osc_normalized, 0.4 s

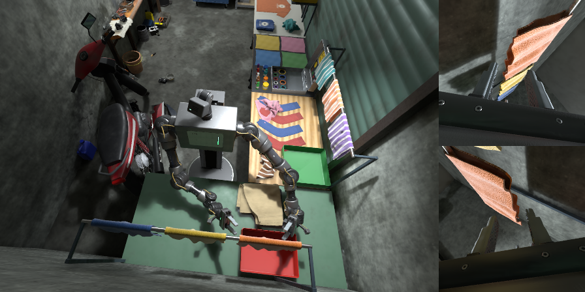R 614 216 1088, 58 58 58, 71 0 -71, 44. L 615 485 1089, 58 -57 58, -71 0 71, 44. Base. Camera 769 123 2278, -48 -3 -88, -9 100 2

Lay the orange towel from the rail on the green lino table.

[0.136, 0.031, 0.152, 0.000, 0.000, 0.000, 0.29, 0.148, -0.051, 0.130, 0.000, 0.000, 0.000, 0.29, 0.000, 0.000, 0.000]
